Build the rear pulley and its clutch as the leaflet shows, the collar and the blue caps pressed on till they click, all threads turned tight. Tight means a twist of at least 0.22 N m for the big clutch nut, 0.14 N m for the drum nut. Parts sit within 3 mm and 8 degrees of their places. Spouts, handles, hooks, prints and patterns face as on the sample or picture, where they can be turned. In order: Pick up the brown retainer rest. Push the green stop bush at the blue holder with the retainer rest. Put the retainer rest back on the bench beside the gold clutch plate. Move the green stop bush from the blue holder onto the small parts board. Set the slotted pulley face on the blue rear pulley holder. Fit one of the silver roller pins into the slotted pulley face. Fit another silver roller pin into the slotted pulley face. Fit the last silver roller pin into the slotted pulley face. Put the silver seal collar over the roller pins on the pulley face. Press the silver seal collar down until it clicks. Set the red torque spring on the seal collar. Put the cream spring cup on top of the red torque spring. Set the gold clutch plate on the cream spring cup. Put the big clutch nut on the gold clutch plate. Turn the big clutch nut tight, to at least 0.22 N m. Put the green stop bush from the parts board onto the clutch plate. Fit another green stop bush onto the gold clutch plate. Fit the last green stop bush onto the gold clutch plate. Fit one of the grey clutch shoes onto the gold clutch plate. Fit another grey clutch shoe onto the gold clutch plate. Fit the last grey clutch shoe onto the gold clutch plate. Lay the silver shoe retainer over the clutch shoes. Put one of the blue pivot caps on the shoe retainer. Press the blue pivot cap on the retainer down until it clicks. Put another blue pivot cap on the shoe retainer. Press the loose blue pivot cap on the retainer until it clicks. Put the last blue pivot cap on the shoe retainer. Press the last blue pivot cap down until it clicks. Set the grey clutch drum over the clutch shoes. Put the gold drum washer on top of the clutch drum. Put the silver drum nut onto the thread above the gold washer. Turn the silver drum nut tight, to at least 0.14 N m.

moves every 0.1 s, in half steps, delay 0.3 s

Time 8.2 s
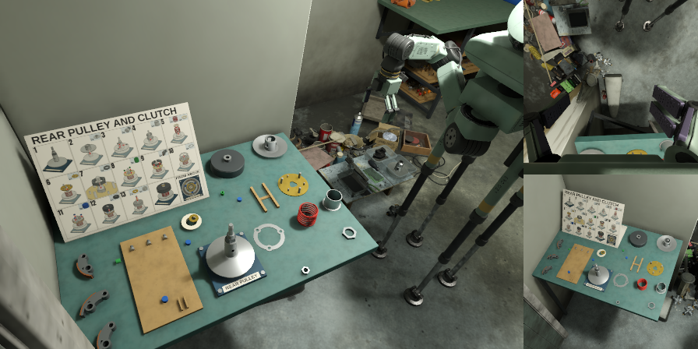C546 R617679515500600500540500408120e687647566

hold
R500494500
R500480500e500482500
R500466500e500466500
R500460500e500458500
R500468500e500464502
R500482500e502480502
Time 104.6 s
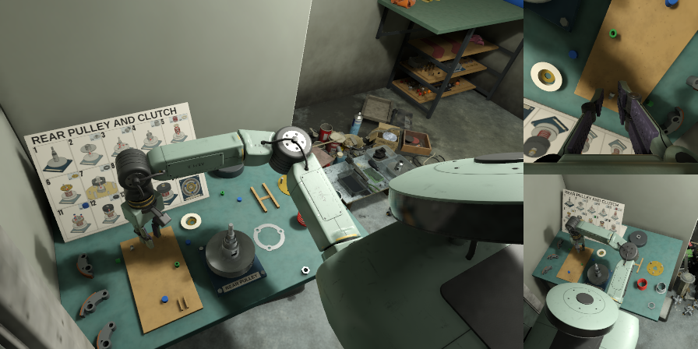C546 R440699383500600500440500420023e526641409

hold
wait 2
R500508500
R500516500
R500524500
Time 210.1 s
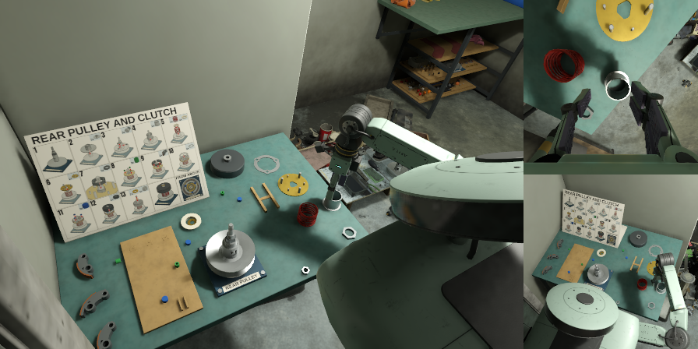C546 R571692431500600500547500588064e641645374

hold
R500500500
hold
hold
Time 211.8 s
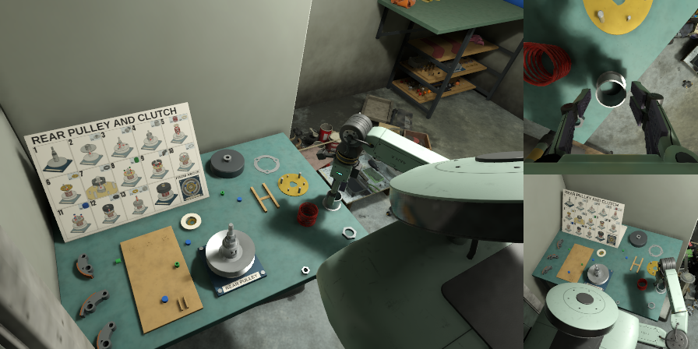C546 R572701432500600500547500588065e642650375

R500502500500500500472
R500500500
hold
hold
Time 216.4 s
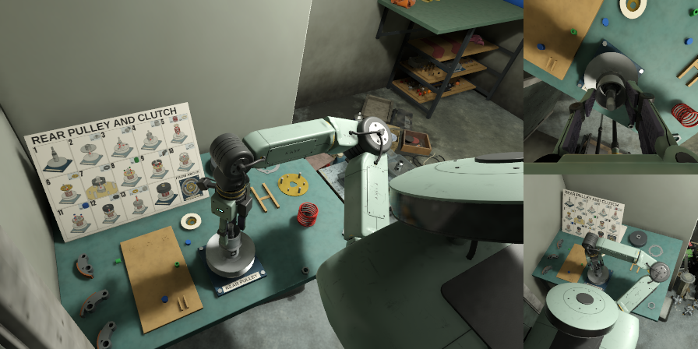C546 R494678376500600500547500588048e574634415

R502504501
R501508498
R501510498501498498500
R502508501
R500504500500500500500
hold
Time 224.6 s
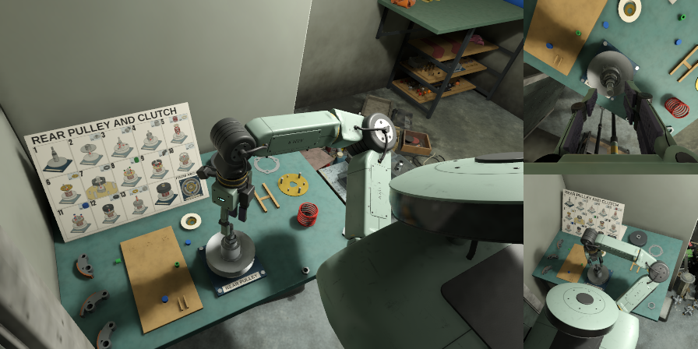C546 R496667376500600500547500588045e575629412

R576524553
R576536553e596530479
R576542553e602526468
R576542553e599518457
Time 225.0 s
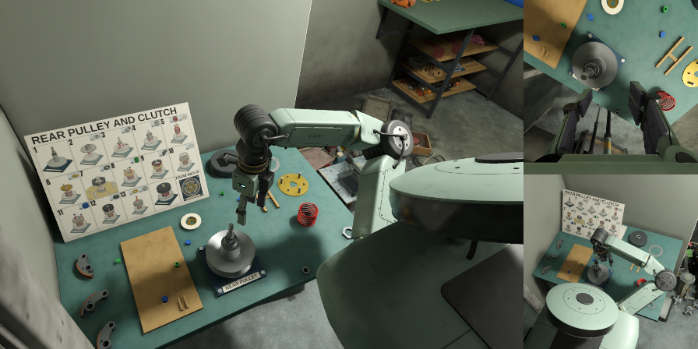C546 R509667386500600500547500588069e590635412

R575544554e596508446
R574544552e588512445
R574544552e580514443
R574544552500500500500e573514441
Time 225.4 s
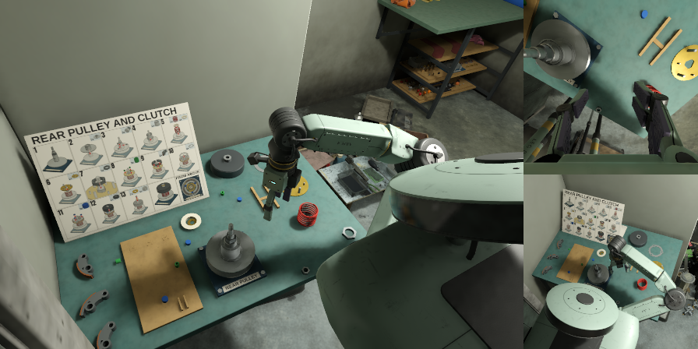C546 R526677398500600500547500588073e613640403

R573542549e561526450
R564536545e547518456
R548528534e534496458
R530516520e519492472
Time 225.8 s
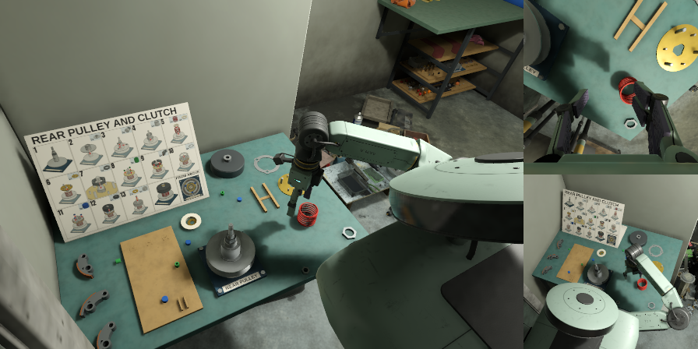C546 R544687410500600499547501588073e629644391

R514508510
hold
hold
hold
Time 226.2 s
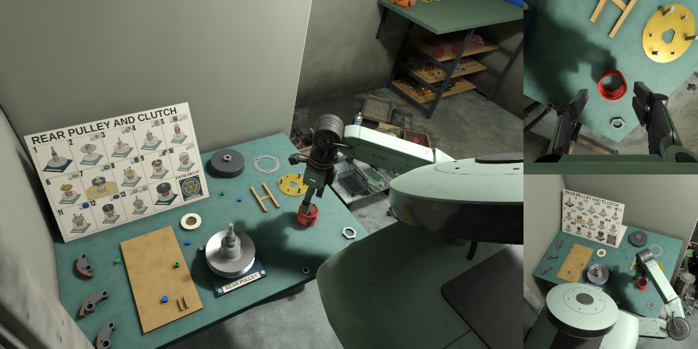C546 R550691414500600500547500588073e634645384

hold
hold
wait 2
R500508500
R501518498
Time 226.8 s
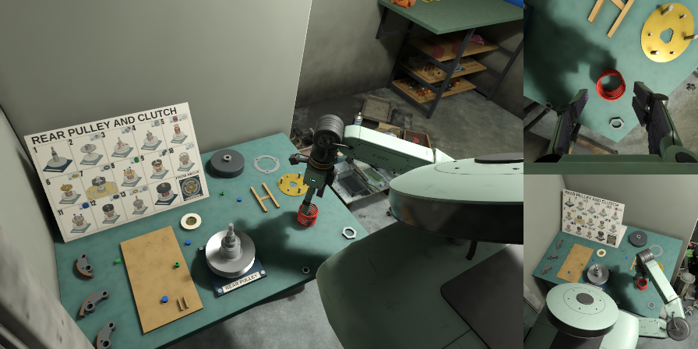C546 R550691414500600500547500588073e634644385

R501532498
R502540501
R502540501
R500536500
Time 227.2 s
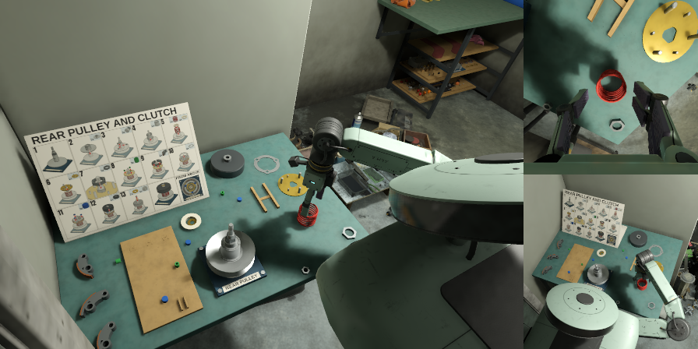C546 R550695414500600500547500588073e634646385

R500526500
R500514500
hold
hold
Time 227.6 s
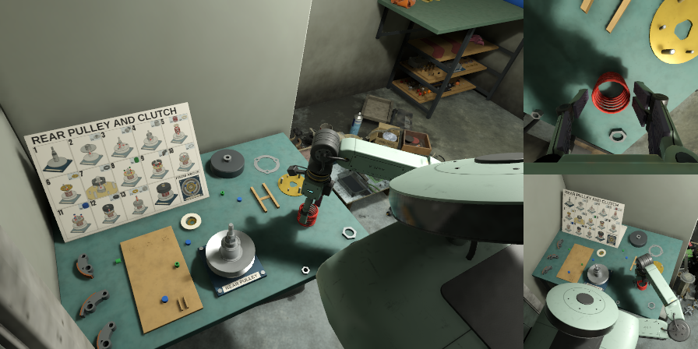C546 R550702414500600500547500588073e635650385

R500500500502502501481
hold
R500500500500500500500
hold
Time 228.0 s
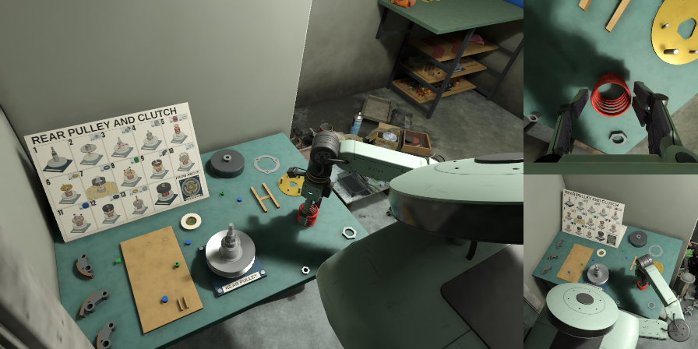C546 R550703414500600500547500588071e635650385

hold
hold
R500500500500500500494
hold
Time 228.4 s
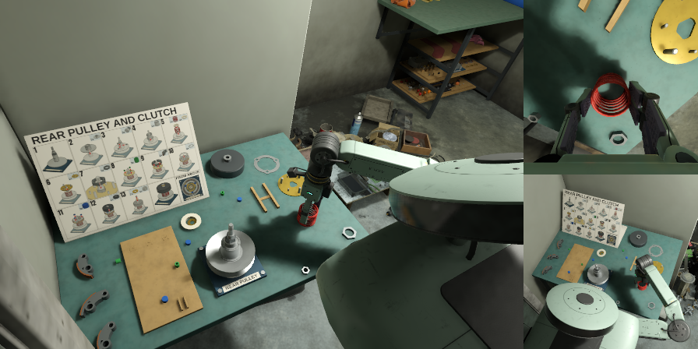C546 R550703414500600500547500588057e635650385

hold
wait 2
R497490497
R492480493
R477464485
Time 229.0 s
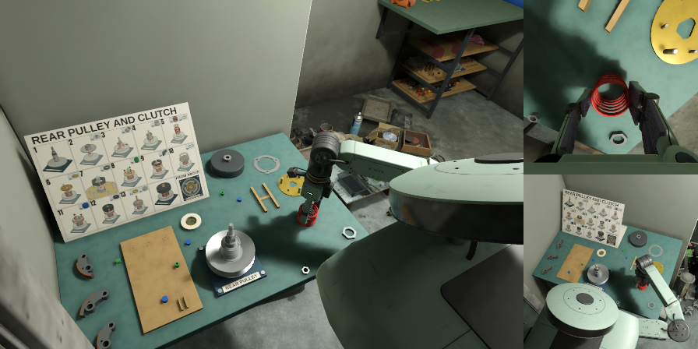C546 R550703414500600500547500588057e635650385

R462450474
R446444465
R436440457
R431440454
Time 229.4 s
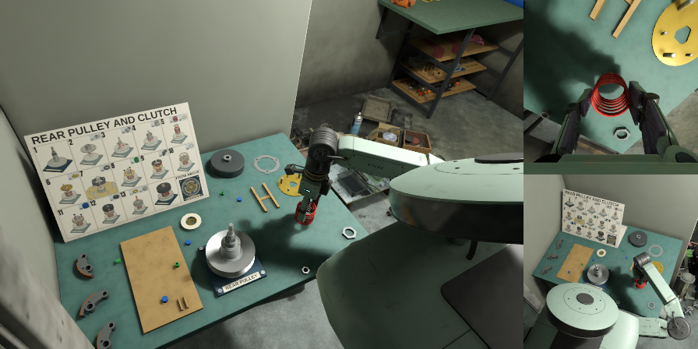C546 R545696411500600501547499588057e632645387

R431440452
R433442452e436466537
R431440454e428478545
R431440454e424470537
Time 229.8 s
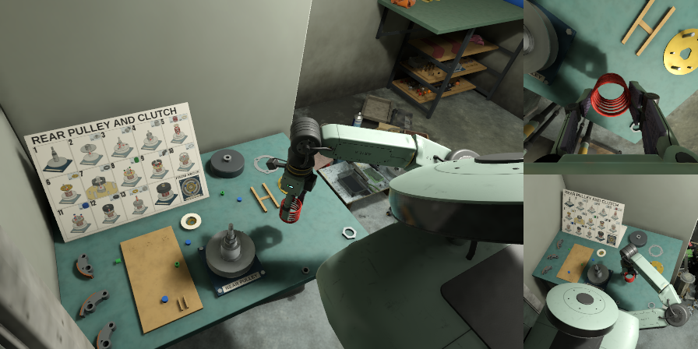C546 R530682401500600501547499588057e620633394

R431440452e417476537
R431442452e413476532
R432446454e409484531
R432454454e402494533
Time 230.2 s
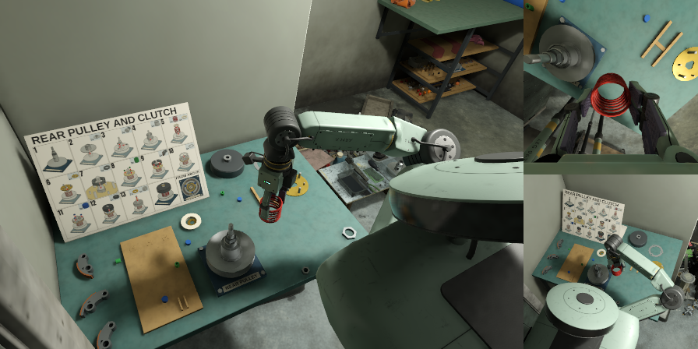C546 R515669390500600501547499588057e602627403

R432466454e403494525
R445496462e427494513
R460524473e447514517
R479548487e467540525
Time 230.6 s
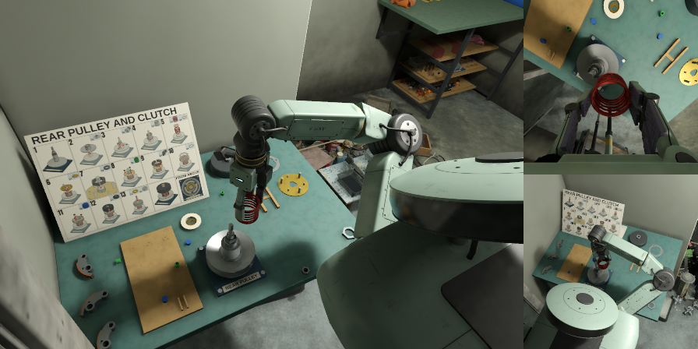C546 R500659380500600501547499588057e581624409

R493564496e489544524
R500570500
R502562501
R500546500
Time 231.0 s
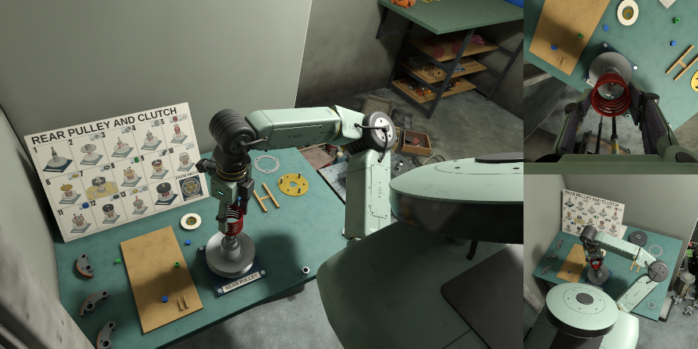C546 R494670376500600500547500588057e573630413

R500530500
R500512500
hold
hold
